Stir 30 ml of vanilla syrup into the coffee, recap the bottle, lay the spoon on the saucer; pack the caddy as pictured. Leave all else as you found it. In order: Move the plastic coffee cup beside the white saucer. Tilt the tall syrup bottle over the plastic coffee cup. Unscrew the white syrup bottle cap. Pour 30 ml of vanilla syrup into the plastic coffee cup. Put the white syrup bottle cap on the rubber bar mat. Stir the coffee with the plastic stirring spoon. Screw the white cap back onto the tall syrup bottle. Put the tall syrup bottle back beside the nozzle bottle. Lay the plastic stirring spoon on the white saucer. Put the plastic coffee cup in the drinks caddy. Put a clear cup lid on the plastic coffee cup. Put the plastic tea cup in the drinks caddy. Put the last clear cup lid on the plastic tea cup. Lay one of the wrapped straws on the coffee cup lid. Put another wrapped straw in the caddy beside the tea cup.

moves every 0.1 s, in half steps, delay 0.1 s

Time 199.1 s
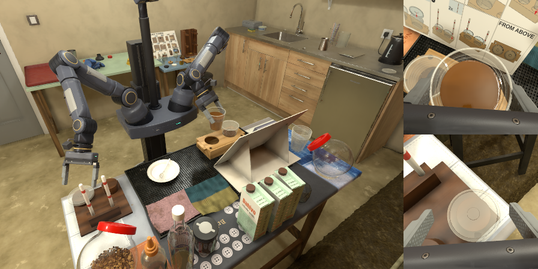C535 R377672408494577436400500510108e348583502 L516651492554574461441500419087e520575577

L481556491
L492540500
L497520503
hold
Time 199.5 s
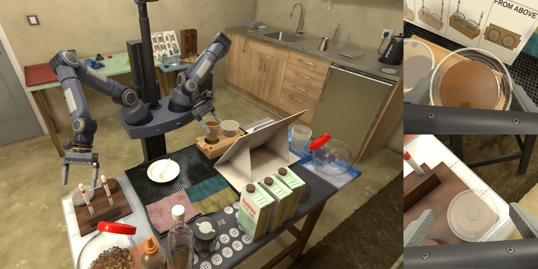C535 R377672408494577436400500510108e348583502 L513660491554574460440500420087e521579571

hold
hold
hold
L503498503
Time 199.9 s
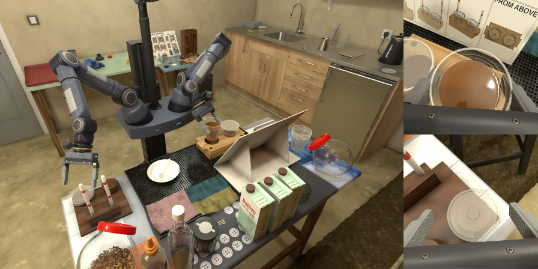C535 R377672408494577436400500510108e348583502 L513660491553574460440500420087e521579571

hold
hold
hold
L499516503
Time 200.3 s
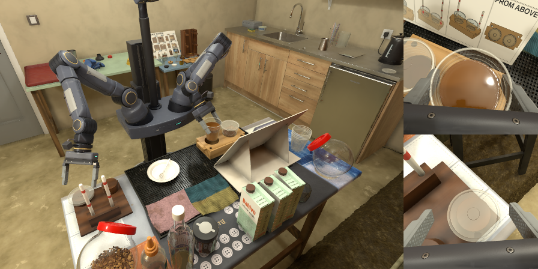C535 R377672408494577436400500510108e348583502 L513660491553574460440500420087e521579571

L499536503
L501550502
L501548502
L499538503
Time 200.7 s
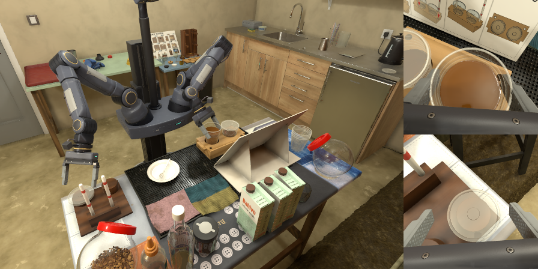C535 R377672408494577436400500510108e348583502 L513670491554574460440500420087e523583565

L499528503
L499518503
L501514504
L501508504
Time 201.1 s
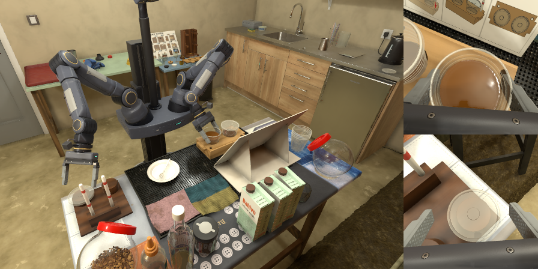C535 R377672408494577436400500510108e348583502 L513675491554574460440500420087e523585562

L501504504500500500517
hold
hold
hold
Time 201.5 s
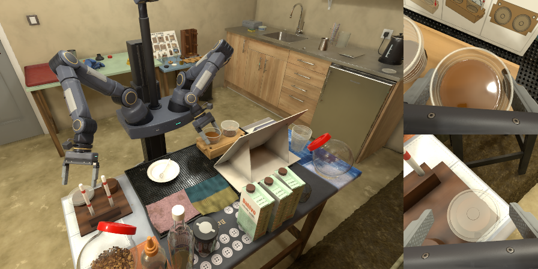C535 R377672408494577436400500510108e348583502 L513676491554574460440500420104e523585562

L501498502
hold
hold
R497516499
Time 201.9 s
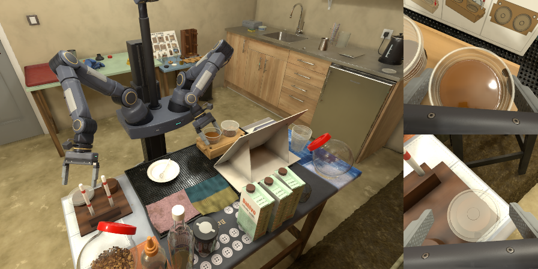C535 R377672408494577436400500510108e348583502 L513676491554574460440500420104e523585562

R496536493
R496548489e484538469
R496548489500500500496
R499544490
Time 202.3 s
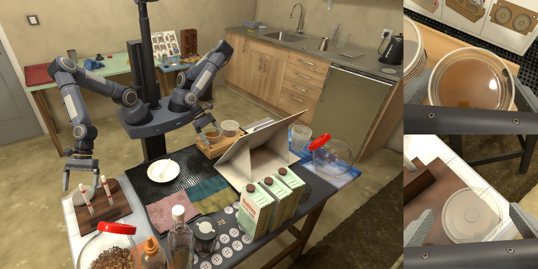C535 R376681405494577436400500510108e345590496 L513676491554574460440500420104e523585562

R500534492
R501518496
hold
hold
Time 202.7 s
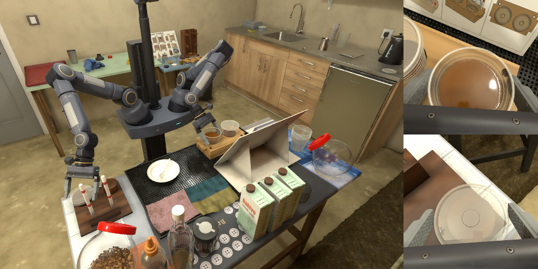C535 R376686404494577436400500510104e344594493 L513676491554574460440500420104e523585562

R501496504500500500493
hold
R501498502498500501493
hold
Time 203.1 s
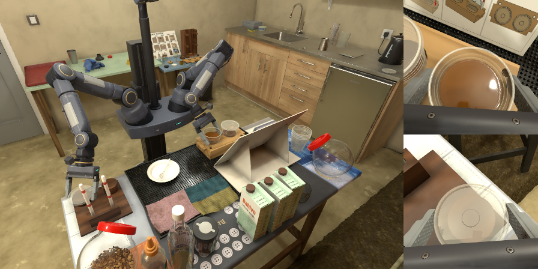C535 R376686404494577436400500510097e344594493 L513676491554574460440500420104e523585562

R499496503500500500493
R499482503500500500504
R501466502
R501462504
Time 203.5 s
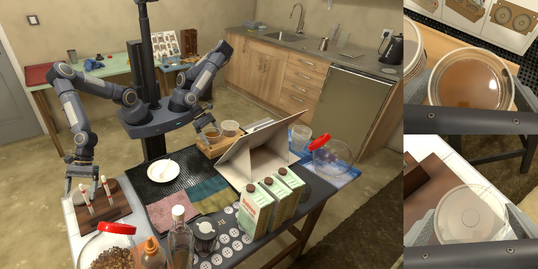C535 R376683404494576436400500510097e345591494 L513676491554574460440500420104e523585562

R501466504
R501480502
hold
hold
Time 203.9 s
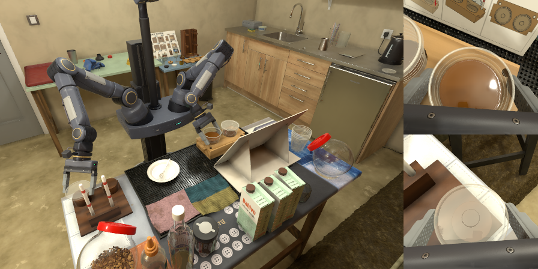C535 R376679404494576436400500510097e346589496 L513676491554574460440500420104e523585562

hold
hold
hold
hold
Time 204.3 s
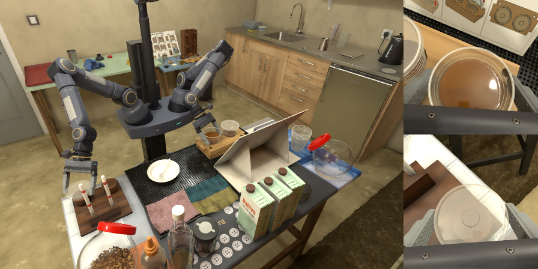C535 R376679404494576436400500510097e346589496 L513676491554574460440500420104e523585562

hold
R501496504
hold
hold
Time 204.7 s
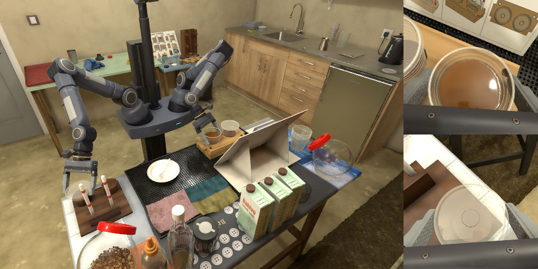C535 R376679404494576436400500510097e346589496 L513676491554574460440500420104e523585562

hold
R522494516500494500500 L487482512e498494507
R545490530500488500500 L476462522e491480518
R569486545500482500500 L474438529e484464535
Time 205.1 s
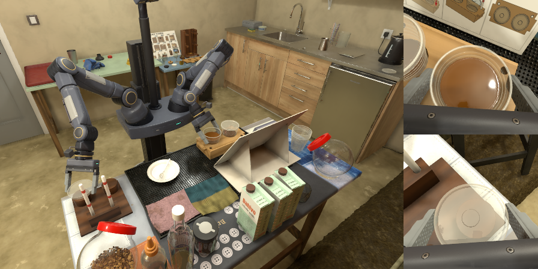C535 R381678407497576436400500505097e347587497 L511672493554574460440500420104e523583564

R585484557500476500500 L481420531500498500500e479456553
R600482565500472500500 L499402532500496500500e480452576
R605480568500470500500 L522392531500496500500e482454590
R606480569500470500500 L534386527500494500500e479460593
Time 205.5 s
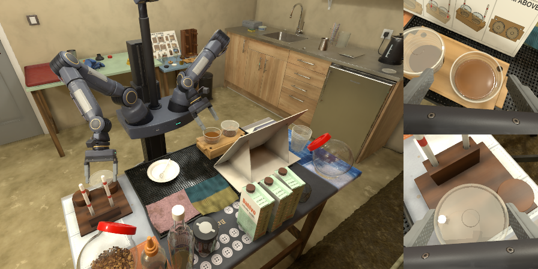C535 R401675419509576436401500486097e350582500 L510652499554574461442500419104e519573579

R606480569502470499500 L538386528500494500500e473466588
R606482571502470499500 L543388530500494500500
R604482570500470500500e516496491 L551396534500492500500
R608482571500468500500e518502484 L563400541500490500500
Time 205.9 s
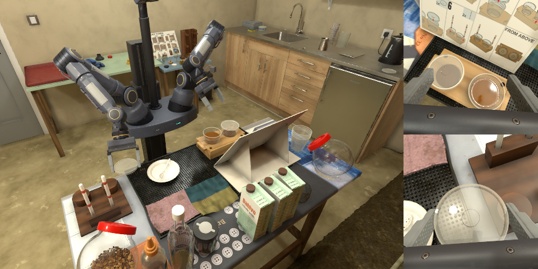C535 R424671434523577440407500464097e355580500 L520628505556574464446500416104e512566599

R603482568500470500500e521504481 L571414547500490500500
R606480571499470498500e528506475 L583424556499488498500
R606480571499470498500e530508469 L591436562499486498500
R604480570502470499500e537512465 L593452563500484500500
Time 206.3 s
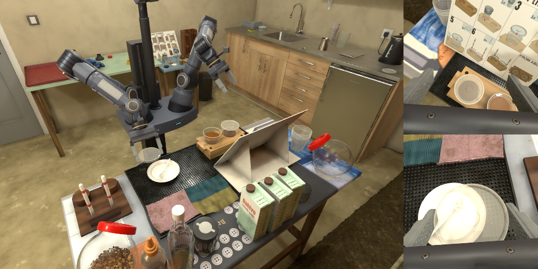C535 R446667449536576446417500444097e361581495 L537612516559574468453500412104e502563613

R604482572502468499500e542514461 L598464565500484500500
R606482571500468500500e550518459 L603476568500484500500
R604480570500470500500e558520459 L602488571500484500500
R603480573500470500500e563520461 L601508569499484498500
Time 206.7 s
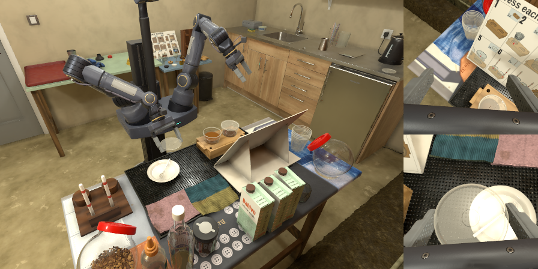C535 R469663463546577456432500427097e371584486 L559607530562575476464500407104e495562618

R603480573499470498500e571520465 L597526568499484498500
R604482572499470498500e576524468 L589552562502486499500
R602482571500470500500e580524473 L575572552502488499500
R603482573500470500500e583526478 L562592543499490498500
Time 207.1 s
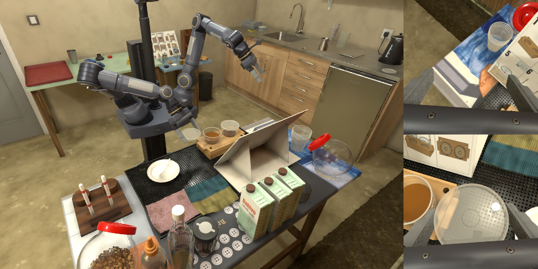C535 R491659478555577467449499414097e387589479 L578617542564575482473500404104e497562617

R601482573501470497500e585526484 L549602537499492498500
R584494561501474497500e576526489 L536598528500494500500
R569508552499478498500e568528491 L531594526500496500500
R538526528499488498500 L522570518500496500500
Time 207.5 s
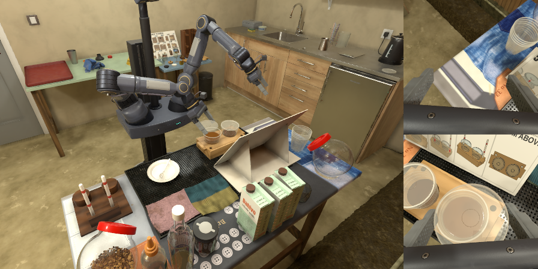C535 R511659492560577479467500406097e404595477 L588639549565574485478500402104e504564614

R512534511 L514546512
R498522501 L506520506
R496508501500500500500
L496498501
